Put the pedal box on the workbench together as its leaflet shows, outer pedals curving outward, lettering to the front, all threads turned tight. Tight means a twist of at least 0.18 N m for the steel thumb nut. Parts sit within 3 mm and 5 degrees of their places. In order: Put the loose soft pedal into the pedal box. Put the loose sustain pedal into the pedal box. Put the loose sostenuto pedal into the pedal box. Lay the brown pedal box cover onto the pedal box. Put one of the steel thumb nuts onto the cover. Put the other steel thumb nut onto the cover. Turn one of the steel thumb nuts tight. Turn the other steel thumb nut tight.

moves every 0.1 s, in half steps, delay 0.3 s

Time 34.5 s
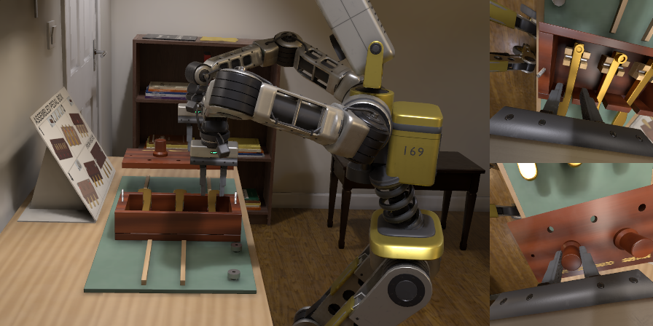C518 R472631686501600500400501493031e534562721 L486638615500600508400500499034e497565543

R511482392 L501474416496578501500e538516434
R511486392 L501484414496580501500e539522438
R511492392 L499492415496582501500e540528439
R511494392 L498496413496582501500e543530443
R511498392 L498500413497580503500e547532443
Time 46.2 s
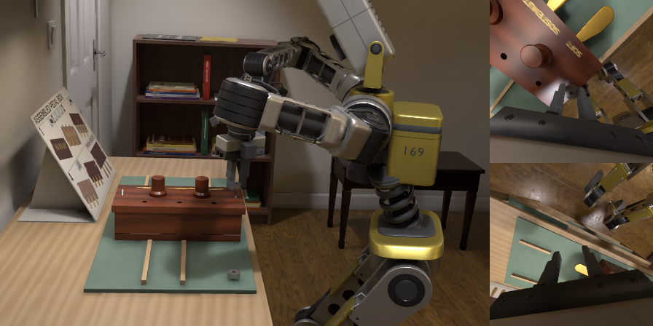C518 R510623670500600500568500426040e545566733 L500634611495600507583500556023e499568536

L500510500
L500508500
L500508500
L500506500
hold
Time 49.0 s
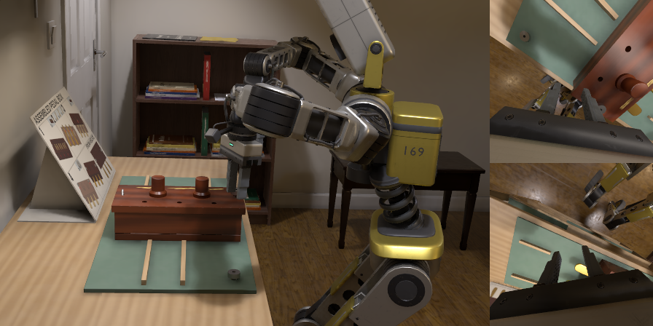C518 R510623670500600500568500426040e545566733 L500630587495600497446500584040e512567518

L500502454500410500500e538516467
L500502454502410499500e542522466
L500502454502410499500
L500504454502410499500
L501508456502412499500
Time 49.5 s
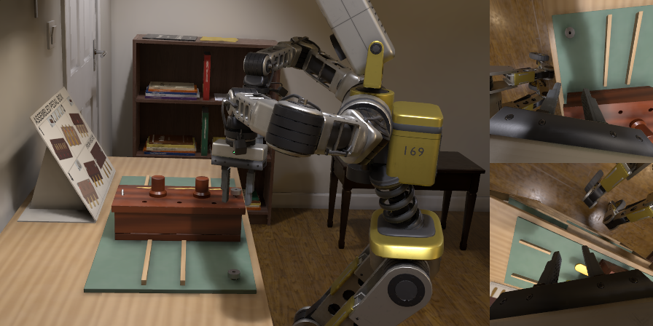C518 R510623670500600500568500426040e545566733 L500631574499600497401500516040e522572508

L500510454500412500500
L500514454500410500500
L501518456501410502500
L500524454501412502500
L498532454501412502500
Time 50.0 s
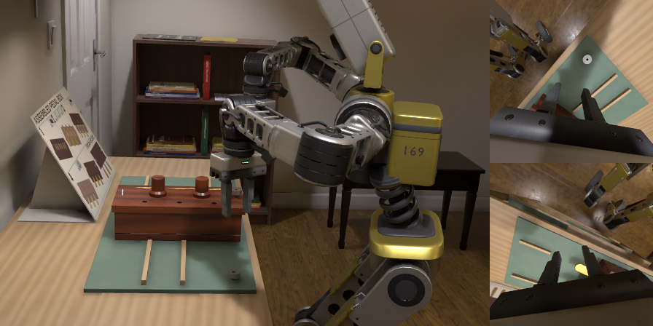C518 R510623670500600500568500426040e545566733 L500632562501600499422500438040e534582500

L500544458500418500500
L499558465500430500500
L501560475499450503500
L500548487499474503500
L501528496500492500500
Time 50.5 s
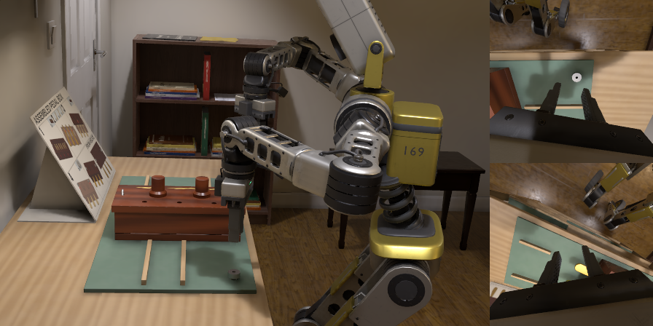C518 R510623670500600500568500426040e545566733 L500642550501600500489500401040e546592496

L499512498
L500502500500500500500
hold
hold
L498512501
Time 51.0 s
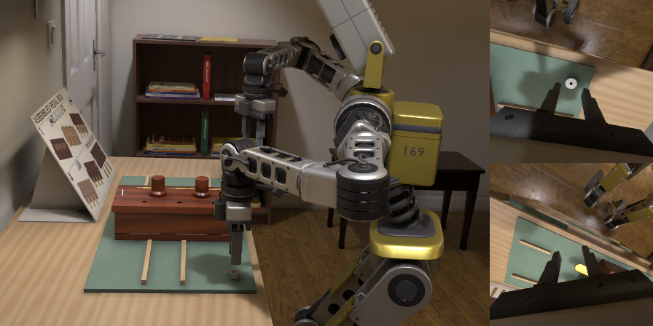C518 R510623670500600500568500426040e545566733 L501651547500600500507500400040e550594495

L498524501
L500538500
L500544500
L500536500
L500522500
L500510500
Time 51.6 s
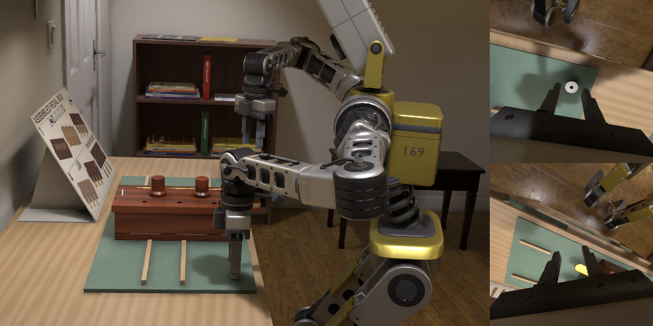C518 R510623670500600500568500426040e545566733 L500657547500600500507500400040e550593495

hold
hold
L500500500500500500460
hold
hold
hold
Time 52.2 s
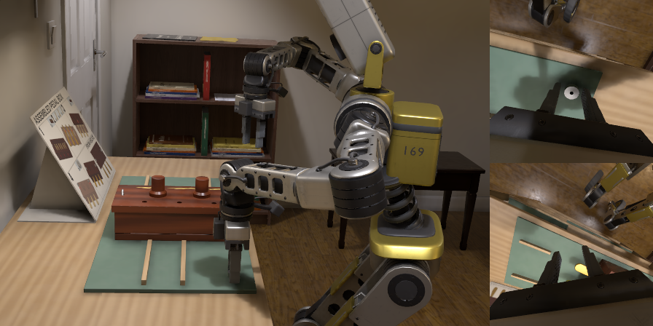C518 R510623670500600500568500426040e545566733 L500661547500600500507500400040e548593495

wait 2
L500486500
L500466500
L495440506501496502500
L489420512500490500500
L472410523500478500500
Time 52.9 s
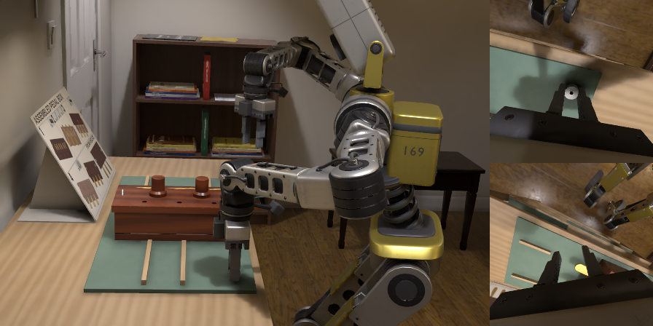C518 R510623670500600500568500426040e545566733 L500660547500600500507500400023e549593495

L457414536500466500500
L443428551499454498500
L432444559499446498500
L428462564500440500500
L425474567501438502500
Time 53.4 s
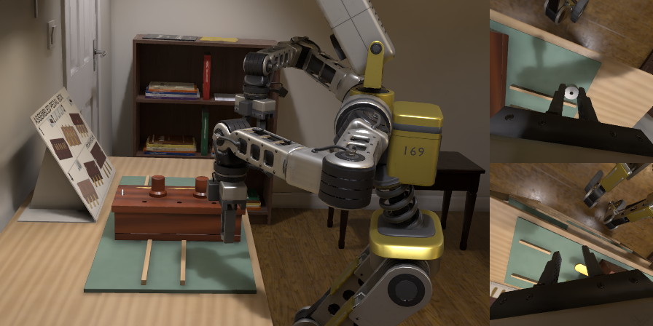C518 R510623670500600500568500426040e545566733 L495640552499600500523500403023e541589497

L423484568501436502500
L420488567501436502500
L422494566503436501500e434470571
L423498568503436501500
L421500569501436502500
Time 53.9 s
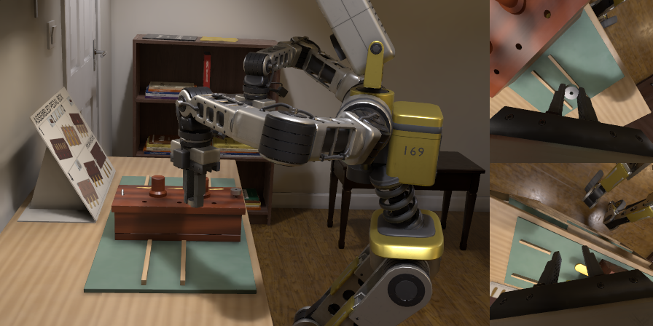C518 R510623670499600500568500426040e545566733 L475629569500600499570499429023e517576511

L420502567499436503500
L420502567501436502500
L420504567501436502500
L422506566501438502500e464502599
L427508560501442502500
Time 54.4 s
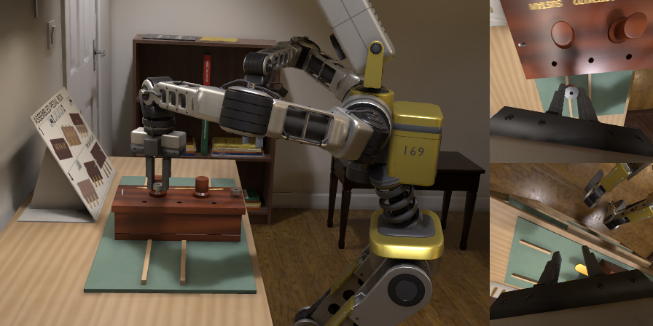C518 R510623670499600500568500426040e545566733 L454629588501600500598499481023e500570532

L443512545499454503500
L462518526499470503500
L480518510501486502500
L494514500
L499506498
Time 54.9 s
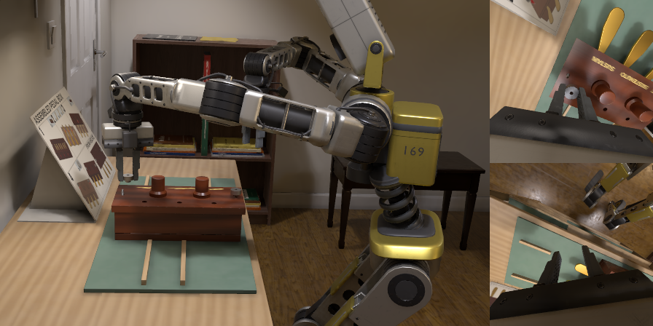C518 R510623670499600500568500426040e545566733 L436630605501600500594499533023e491572558

hold
hold
L499502498
L499506498
L499510498
L500510500
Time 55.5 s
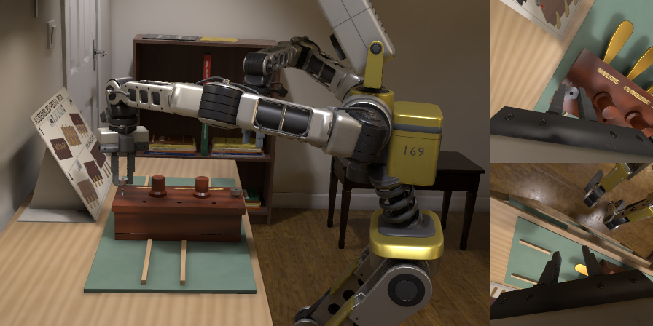C518 R510623670500600500568500426040e545566733 L433633606500600500592500539023e490574561

L500510500
L500510500
L500510500
L500510500
L500510500
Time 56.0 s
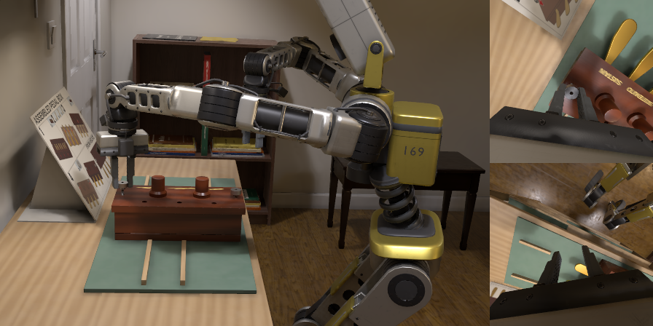C518 R510623670500600500568500426040e545566733 L433635606500600500592500539023e490576561

L500508500
L500506500
hold
hold
R498502486500498500500
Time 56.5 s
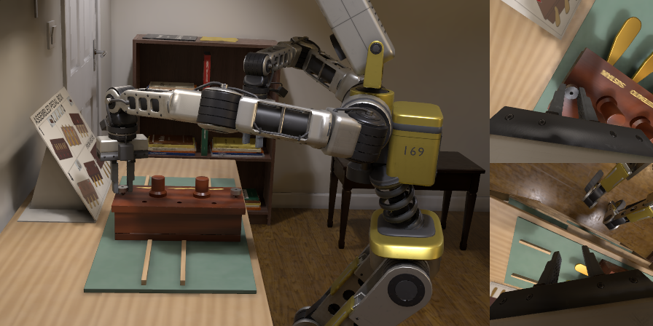C518 R510623670500600500568500426040e545566733 L433638606500600500592500539023e490577561

R495502470500496500500
R489502445500492500500
R486504423500490500500e444488440
R483506405500488500500e436486423
R483506397500486500500e437488413
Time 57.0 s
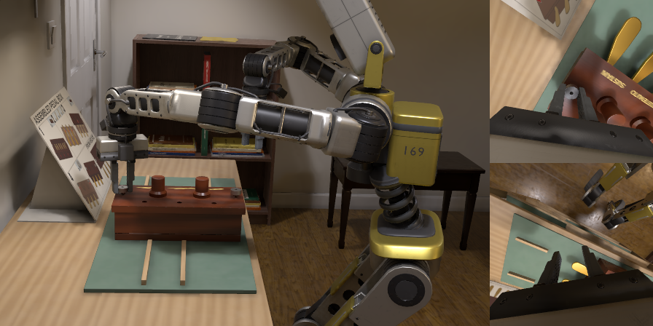C518 R510623665499600500569500428040e542566731 L433638606500600500592500539023e490577561

R482506395500486500500e442494407
R482508395500486500500e450498405
R482508395498486501500e457504402
R482510395498486501500e464510402
R484514402498486501500e474508408
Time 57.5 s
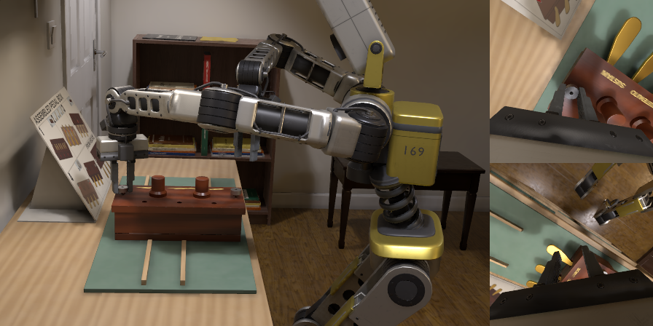C518 R505625639500600501577500436040e526563711 L433638606500600500592500539023e490577561

R486516414498488501500e481512418
R488516441500492500500
R491516465
R495510485499498503500
R499504496
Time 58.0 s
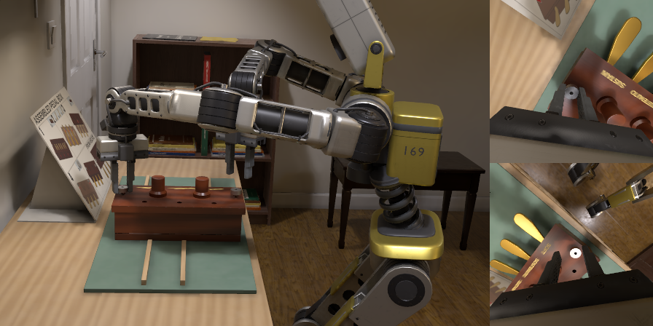C518 R501628614500600500584500446040e517565685 L433638606500600500592500539023e490577561

hold
hold
R498508501499502498500
R498518501499504498500
R498530501
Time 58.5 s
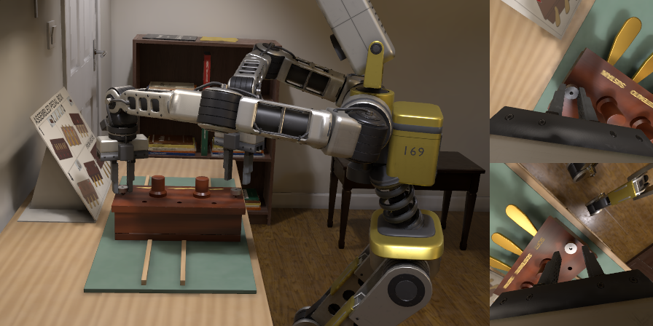C518 R500630611500600500585500447040e516567681 L433638606500600500592500539023e490577561

R500534500500502500500
R500530500
R500518500
R498508501
hold
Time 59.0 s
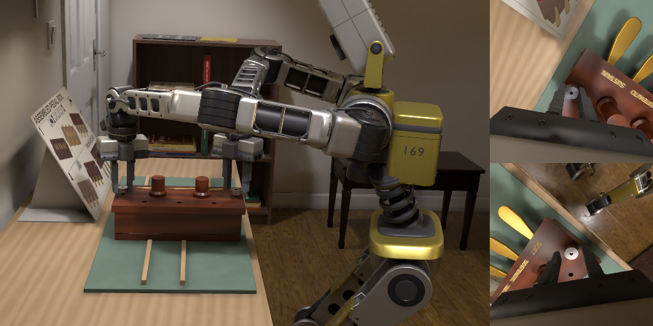C518 R500636611500600500584499445040e516570681 L433638606500600500592500539023e490577561

hold
R500500500500500500460
hold
hold
hold
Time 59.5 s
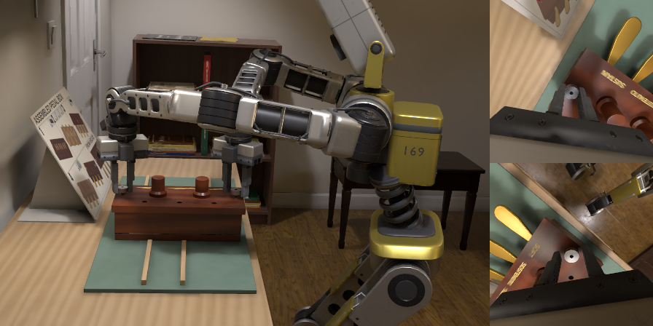C518 R500638611500600500584499445040e515571680 L433638606500600500592500539023e490577561

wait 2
R500500500500546500500 L500504500500546500500
R500500500500592500500 L500504500500592500500e500502500
R500500500502612499500 L500504500498612501500
R500500500502612499500e506478492 L500504500498614501500
R500500500500612500500 L500504500500614500500
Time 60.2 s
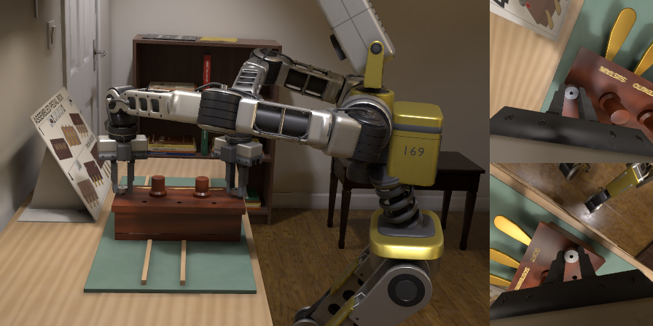C518 R500638611500600500569500428024e515571680 L433638606500600500598500517023e490577561

R498500501500614500500e508474491 L500504500500614500500
R498502501502614499500 L500504500500614500500
R498502501502612499500 L500504500500614500500e501502497
R498502501500612500500 L500504500500614500500
R499502503500614500500e512472490 L502504499498614501500
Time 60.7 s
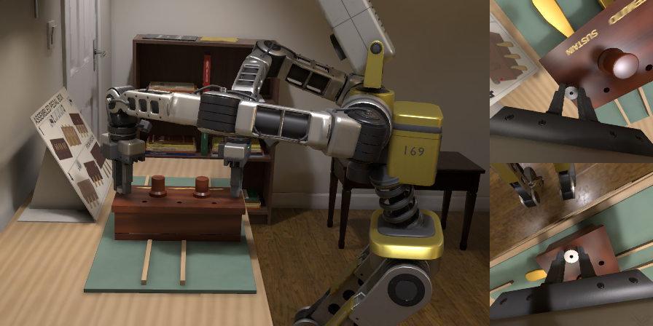C518 R500638611500600500472500404024e517565679 L433638606499600500565501424023e489579561

R499502503502614499500 L502504499498614501500
R501502502502612499500 L502504499500614500500
R501502502502612499500 L502504499499614498500e500504500
R501502502502614499500e517468480 L502504499497614499500
R501502502502614499500 L502504499498614501500
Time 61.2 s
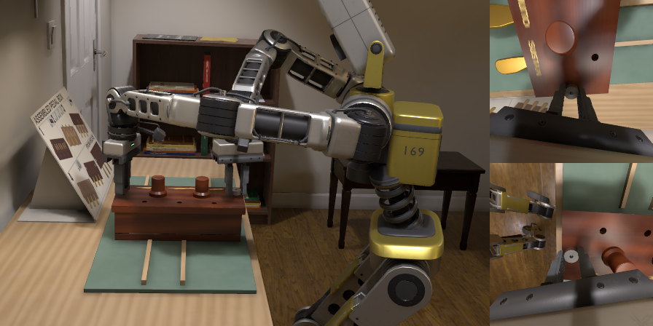C518 R500638611500600500403500475024e520558676 L433638606499600500467500406023e489580560

R501502502502612499500 L501504497498614501500
R501502502500612500500 L499504498498614501500
R501502502500612500500e514482483 L499504498498614501500e500502500
R501502502501612497500e506494492 L499504498498614501500
R501502502499614498500e501500497 L499504498498614501500
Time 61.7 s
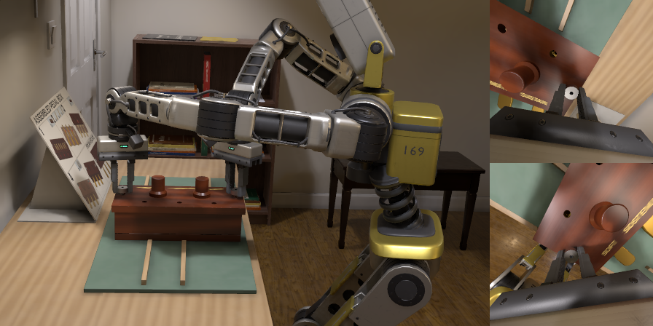C518 R500638611500600500430500572024e524551671 L433638606499600501402500481023e489581560

R501502502500614500500e500500500 L499504498498614501500
R501502502500612500500e498502501 L499504498498614501500
R501502502500612500500e496504501 L499504498498614501500
R500502500500612500500e500500500 L499504498499614503500
R500502500499614498500e501500497 L499504498501614502500
